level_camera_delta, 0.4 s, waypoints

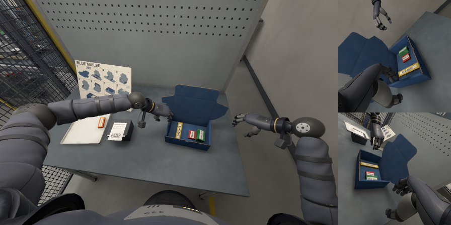R 348 506 304, -11 98 14, -61 -18 77, 50, tips 15 14 125, 21 79 125, 4 79 125, -13 79 121, -27 82 109. L -30 551 396, 1 97 22, -100 3 -9, 39, tips 15 -19 125, 24 -74 126, 7 -73 125, -10 -41 65, -22 -39 59. Base. Head 4 51. Camera 679, 0 78 63, 100 0 0

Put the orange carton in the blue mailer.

R500500500500500500501t500500500i500500500r500500500l499500500 L368505519494450495501t500500500i500500500m500499500r500501501l501501500 B500500500
